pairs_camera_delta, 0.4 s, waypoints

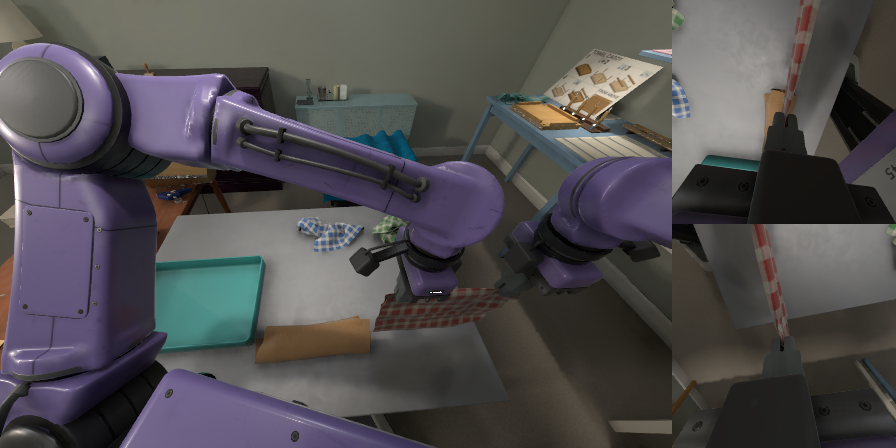R 298 110 389, 0 66 75, -6 -75 66, 3. L 117 117 381, 0 66 75, 6 75 -66, 3. Base. Camera 590, 0 -66 -75

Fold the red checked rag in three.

R: position x=+0 y=-19 z=+29 rotation rx=+0.0 ry=+0.0 rz=+0.0 grip=+3 | L: position x=+1 y=-24 z=+24 grip=+3 | base forward=+0 left=+0 turn_left=+0.0
